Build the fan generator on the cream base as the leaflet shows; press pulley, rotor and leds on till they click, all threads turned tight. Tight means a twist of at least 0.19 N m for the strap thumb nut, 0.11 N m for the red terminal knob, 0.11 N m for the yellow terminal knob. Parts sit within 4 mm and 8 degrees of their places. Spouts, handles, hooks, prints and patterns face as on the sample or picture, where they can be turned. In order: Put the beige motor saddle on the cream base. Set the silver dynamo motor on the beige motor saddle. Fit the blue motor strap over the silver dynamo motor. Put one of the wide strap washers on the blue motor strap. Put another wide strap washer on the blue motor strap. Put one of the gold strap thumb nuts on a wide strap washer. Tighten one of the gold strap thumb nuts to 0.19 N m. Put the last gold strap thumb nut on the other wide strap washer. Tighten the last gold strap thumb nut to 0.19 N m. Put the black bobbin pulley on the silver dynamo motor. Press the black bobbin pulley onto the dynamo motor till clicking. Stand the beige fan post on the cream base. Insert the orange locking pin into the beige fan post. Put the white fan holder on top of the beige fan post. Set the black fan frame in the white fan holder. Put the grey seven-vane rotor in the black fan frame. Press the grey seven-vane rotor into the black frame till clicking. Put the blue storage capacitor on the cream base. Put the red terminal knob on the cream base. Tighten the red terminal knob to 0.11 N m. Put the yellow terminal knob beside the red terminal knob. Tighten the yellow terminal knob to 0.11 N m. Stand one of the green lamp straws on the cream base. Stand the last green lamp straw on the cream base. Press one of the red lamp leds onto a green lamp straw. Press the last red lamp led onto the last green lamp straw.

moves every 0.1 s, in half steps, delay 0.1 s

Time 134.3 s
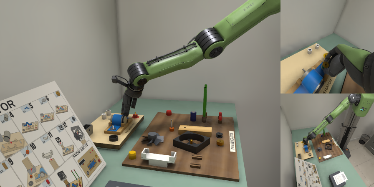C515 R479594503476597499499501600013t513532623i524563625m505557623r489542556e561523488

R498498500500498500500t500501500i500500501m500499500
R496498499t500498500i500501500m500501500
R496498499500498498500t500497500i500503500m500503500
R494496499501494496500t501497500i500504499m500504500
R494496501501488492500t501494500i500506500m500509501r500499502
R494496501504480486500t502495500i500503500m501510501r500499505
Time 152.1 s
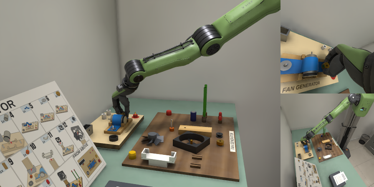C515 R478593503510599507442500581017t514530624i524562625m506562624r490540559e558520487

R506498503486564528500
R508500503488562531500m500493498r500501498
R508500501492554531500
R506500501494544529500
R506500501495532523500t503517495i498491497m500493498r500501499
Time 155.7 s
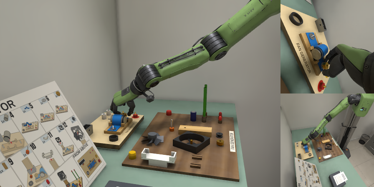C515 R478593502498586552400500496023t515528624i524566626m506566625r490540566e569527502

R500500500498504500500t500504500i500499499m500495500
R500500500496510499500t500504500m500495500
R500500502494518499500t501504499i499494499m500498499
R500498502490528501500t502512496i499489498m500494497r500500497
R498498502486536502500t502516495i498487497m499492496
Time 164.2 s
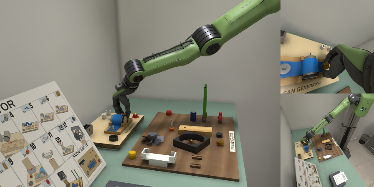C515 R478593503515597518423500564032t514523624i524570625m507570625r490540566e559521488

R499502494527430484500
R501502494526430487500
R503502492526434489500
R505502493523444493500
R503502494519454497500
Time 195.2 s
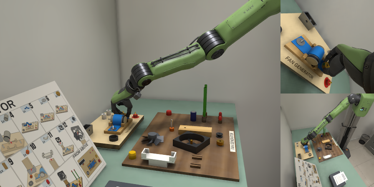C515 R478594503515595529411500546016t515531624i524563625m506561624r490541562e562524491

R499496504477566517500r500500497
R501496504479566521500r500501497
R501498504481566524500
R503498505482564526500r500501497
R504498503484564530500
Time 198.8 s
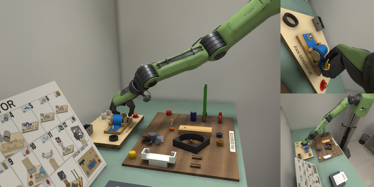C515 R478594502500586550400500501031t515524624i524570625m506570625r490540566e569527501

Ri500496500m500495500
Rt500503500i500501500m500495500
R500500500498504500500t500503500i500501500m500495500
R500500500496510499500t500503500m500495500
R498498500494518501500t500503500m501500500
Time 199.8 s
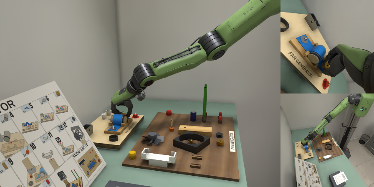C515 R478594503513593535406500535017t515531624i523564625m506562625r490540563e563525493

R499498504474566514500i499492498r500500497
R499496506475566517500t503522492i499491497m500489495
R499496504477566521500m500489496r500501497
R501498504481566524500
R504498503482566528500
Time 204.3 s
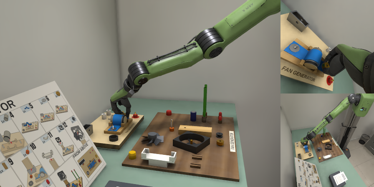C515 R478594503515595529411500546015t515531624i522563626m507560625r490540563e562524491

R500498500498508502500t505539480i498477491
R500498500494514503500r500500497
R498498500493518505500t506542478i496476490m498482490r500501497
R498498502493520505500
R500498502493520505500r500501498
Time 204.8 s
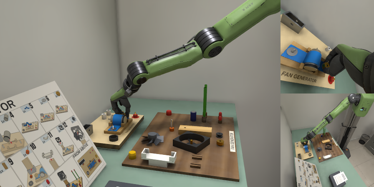C515 R478594502515596522417500556014t513532624i517563626m501558624r490541559e560522489

R499496504493520505500t508543476i502473488r500501498
R499496504493520507500t508547472i503469486m505482490
R499496504493520507500t508549469i500468485m505482490r500501499
R496498501493518507500i494471486m503485492r500501499
R496498499495518505500m502485491r500501499
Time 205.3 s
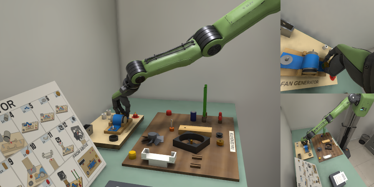C515 R478594503513598514429500570009t510533623i525561625m504555623r490542556e559521488

R496496499495518507500t512548469
R496498497493518507500
R496496497495512503500t516546470i494471485
hold
Rt518546471
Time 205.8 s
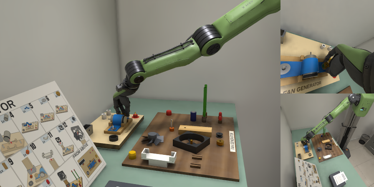C515 R478594503511599509438500578007t506535622i525561625m503554622r490543556e558520487

R496496497
R496496497500500500500t519546470i494471485
R498496500497510504500
R500496502495520507500
R500496502493526509500t520546469i494470484m502486492
R500496500492528511500
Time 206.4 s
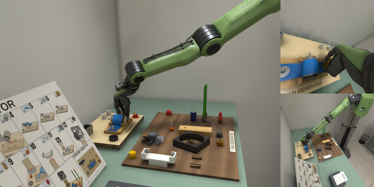C515 R478594503508600506445499583007t507535622i525561625m503554622r490543556e558520486

R498496500492528513500
R494496497492526513500t516547469i493467483m499487493
R490498499495516509500
hold
Rt508547469i494471486m497485490
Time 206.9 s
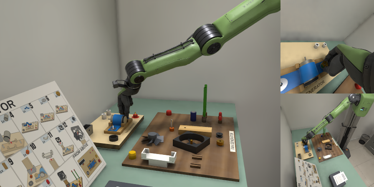C515 R480594503501600500463500593009t515534623i525563626m508552622r490543556e558520486

R488498498500500502500
hold
hold
R494498499497508506500
R496498499497518510500
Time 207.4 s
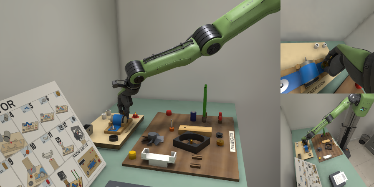C515 R479594503500600501464500593008t512535623i525563626m506553622r490543556e558520486

R498500500496522512500
R498500500496522512500
R498498500497514510500
Rt513545471i494470485m499483489
hold
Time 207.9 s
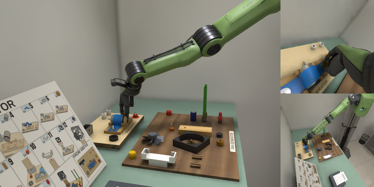C515 R480594503492600499479499598007t511536623i525563626m506553622r490543556e559521487

hold
R498498500497510506500
R500498500497518510500
R500498500
R500498502499506504500
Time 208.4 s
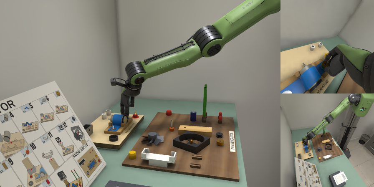C515 R480594503488599498486500599008t512535623i524564626m505553622r490543556e559521486

hold
hold
R500498500499512508500
R502498500498520514500t513546470i495468484m500485490
R502496500498516512500
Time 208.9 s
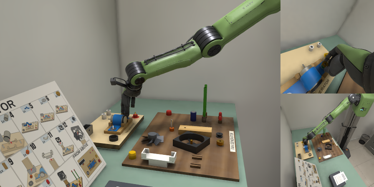C515 R480594503484599498492500600007t513535623i524564626m505552621r490543556e560522487

R502496502499508506500
R501496504t513544472m500493496
hold
Rt510536481i496473489m500495497
R500498502t503513496i499490498m500498499
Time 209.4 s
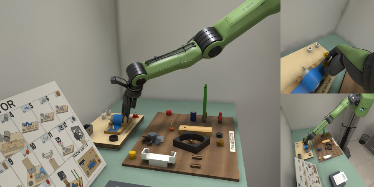C515 R480594502481598499497501600004t513537623i524565626m505546618r490543556e560523487

R500498500t499499500i500501500m500501500
Rt499498500i499502500m499502500
R500498500t499497499i499503499m500503500
R500490500t500497499i499503499m500505500
R500482498502500498500t501488501i499508499m499519505r500498504
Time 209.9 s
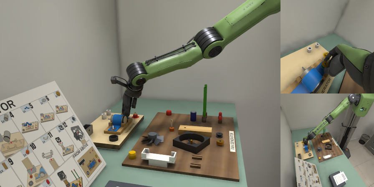C515 R480594502481598499498501600011t512533622i524569626m505548618r490543556e560523487

R498476498504500499500t502490501i500505499m500525506r500497506
R500478500t502493501i500500499m500522506r500497507
R500484500t502498501i500497500m501509503r500499506
Rm501500501
R502498500500500500500r500501503
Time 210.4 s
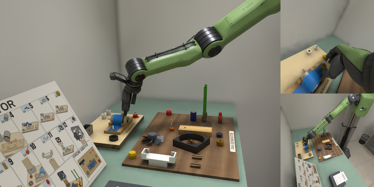C515 R480589502481598501498498600034t515523624i524572625m505573625r490540564e560522489

hold
hold
R498500500501490496500
R498500500503480490500
R498500500506472487500
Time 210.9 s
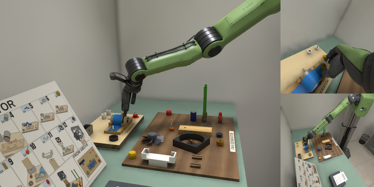C515 R480589502486599501489497599033t515523624i524571626m506571625r490540566e560522489

R498500500506468485500
R496500499508464483500
R494498499508464483500
R494500499508464485500
R496500497508466485500
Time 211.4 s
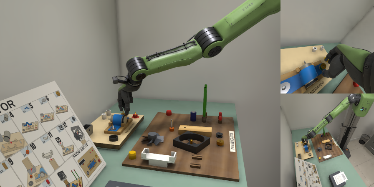C515 R479589502498600505461494592033t515523624i524571626m506571625r490540566e561523491

R498500498510466485500
R496500497510464485500
R496500499510464485500
R496500497510466485500
R496500497510466485500
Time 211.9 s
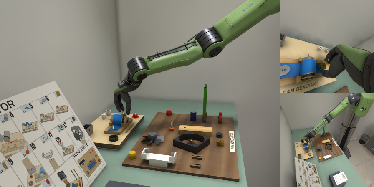C515 R479589502509598517431494572033t515523624i524571626m506571625r490540566e562523493

R496500497512464486500
R496500497512464486500
R498500498512466486500
R498500498512468488500
R498500498512468488500
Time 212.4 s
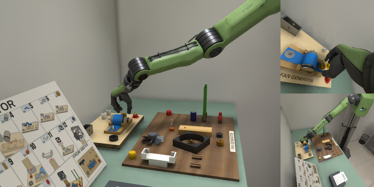C515 R478589502514595530413497550033t515523624i524571626m506571625r490540566e563524494

R498500498510474489500
R498500498507480493500
R498502498505488497500
R500500500
hold
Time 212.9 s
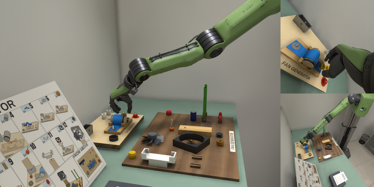C515 R478589502514592537407500536033t515523624i524571626m506571625r490540566e563524494

hold
R500506500
R500512500498500502500
R500516498496500501500
R500518500
R500516500496500501500
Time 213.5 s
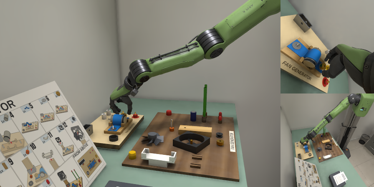C515 R478592502514592536407500536033t515523624i524571626m506571625r490540566e563524493

R500512498
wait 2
R500500500
hold
R500500500500502500500i500499500
R500500500496512501500
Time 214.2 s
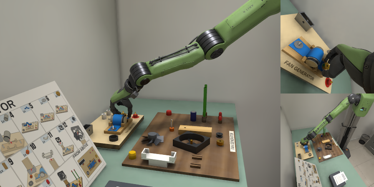C515 R478594502513593534407500536033t515523624i524571626m506571625r490540566e563525493

R500498502492520503500t500504500i500495500m500497501
R500498502494516503500t500505500i500494500m500496501
R500500502498508502500t500505500i500494500m500495500
Rt500505500i500494500m500494500
Rt500504500i500494500m500494500
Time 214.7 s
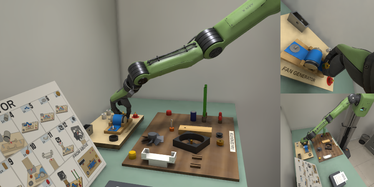C515 R477594503515595529411500546021t515528625i524563626m506564626r490540566e562523491

Rt500499500i500496500m500495500
Ri500499499m500494499
Rt501511497i499493498m500495498
R502500498t503532488i497483494m500486493r500500498
Rt506547475i495474488m499479487r500500497
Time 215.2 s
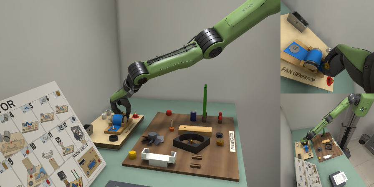C515 R477594503515595529411500546016t515529624i524562626m506560625r490541566e562523491

Rt506545476
R500500498500502500500t505541479i495475489m498481489r500500497
R500498502498508502500t506541479i493479491m500480489r500500497
R500498502494514503500t506542477i493478490m498479488
R502498502494520503500t508547473i494475488m496476486r500500497
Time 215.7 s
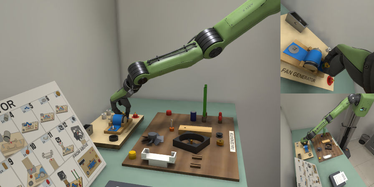C515 R478594502515595526413500550012t514531624i528557625m505560625r490541561e561523491

R499498504493520505500t509549470m499475485
R497498504493520505500t510548470r500501497
R499498504493520505500i491478489
R499498504493520505500r500501498
R499498504493520505500
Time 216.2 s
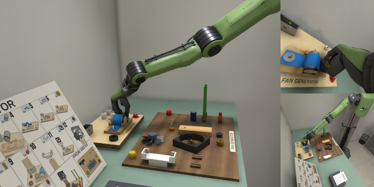C515 R478594502514598517424500565012t514532624i527557625m506560625r490542557e559521488

R499498504493520505500i492476488r500501499
R499498504495520505500
R499498504495520505500
R501498504495518505500t510548470i494474486r500501499
R501498504497512504500
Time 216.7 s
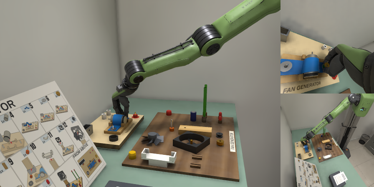C515 R478594502511599509436500576013t515532624i525559625m506560625r490543556e558520487

hold
hold
R502498502497512504500
R502498502495520507500
R502498502495516507500
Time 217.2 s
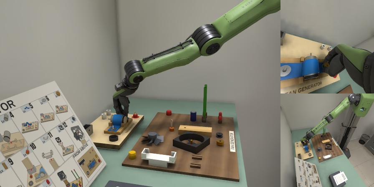C515 R478594503508599506444500583013t516532624i525559626m506559625r490543555e558520486

hold
hold
R500498502497514506500
R502498502495524509500
R502498502495520507500
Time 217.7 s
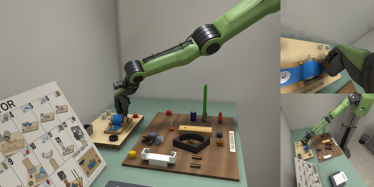C515 R478594503505600503452500588013t517532624i525559626m506559624r490543555e558520486

Rt507548470i494472485m499477486
hold
hold
R502498502497514508500
R502498502494526513500
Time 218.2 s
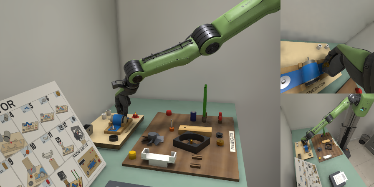C515 R478594503502600501458500591012t517532624i525559626m505559624r490543555e558520486

R502498502496522512500
hold
hold
Rt506548470m500478488
R500498500500502502500
R502498500499508504500
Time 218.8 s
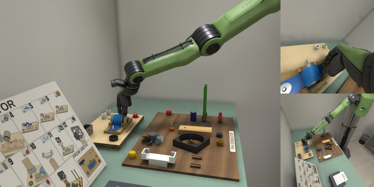C515 R478594503497600499467500594012t516532624i525559626m504559624r490543555e558520486

R502498502497514508500
R504498503497518510500
R504498501496518512500
R502498500499512508500
hold
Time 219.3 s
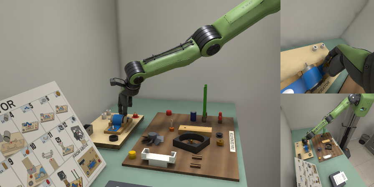C515 R478594503490599498478500598012t515532624i524559626m504559624r490543555e559521486

hold
R504498501499512508500
R504498501496520514500
R504498501497516510500
hold
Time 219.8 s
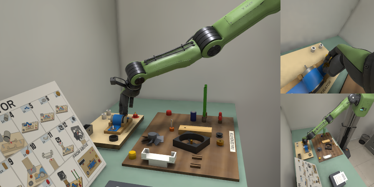C515 R478594503484599497488501599012t515532624i524559626m504559624r490543555e559522487

R502498500500502502500t507547470i494471484
hold
hold
R504500499499510508500
R504500499498518516500
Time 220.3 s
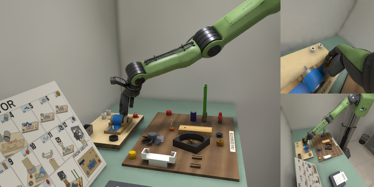C515 R478594503482598498490501600012t515532624i525559625m504559624r490543555e560522487

R504500499498514514500
R504498501499506506500
Rt506547471m501479490
hold
Rt504539480i495477489m501483492
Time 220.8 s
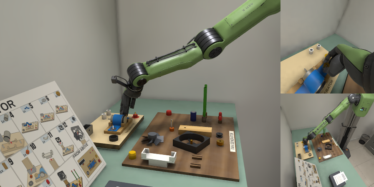C515 R478594503476597498496501600012t515532624i525559626m505559624r490543555e561523489

R502500500501496496500t501514496i498492497m500494498
R502500500501492492500t500499500i500501500m499500500
R502500500501492492500t500498500i500502500m499502500
R502500500501494494500t500498499i500503500m499503500
R500500500501488490500t500497499i500503499m500504500
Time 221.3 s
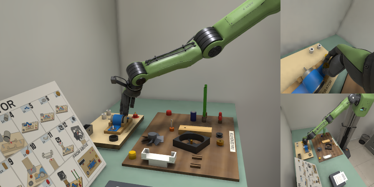C515 R478594503481598498491501600018t515528624i525563626m503561624r490543555e560522488

R498498500502480484500t500492500i500509499m501510501r500498504
R496498497505474480500i499510499m502508501r500497506
R496498497505470480500t500497501i499506500m502505501r500497507
R496500499507460479500i499501500r500499506
R494500499509452477500t500502500m501501500r500500504
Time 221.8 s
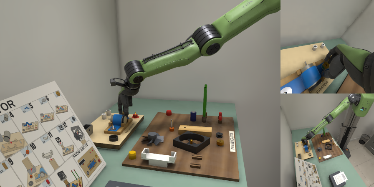C515 R478594503498600499467500594034t515522624i524572625m505570625r490540563e558520486

R494498497514444476500m501501500r500500503
R497498495516442476500
R499500496515450480500
R499502496512460486500
R498502498509468491500
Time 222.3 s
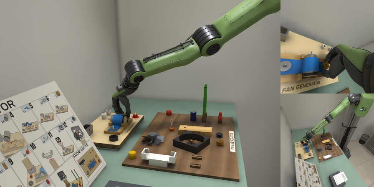C515 R478594503515598515427500568033t515523624i524571625m506570625r490540566e559521488

R498500498507476493500t500504500i500497500m500497500
R500500498505486497500m500496500
Rt500504500i500496500m500496500
R500500500500502500500t500504500i500496500m500496500
Rt500504500m500496500
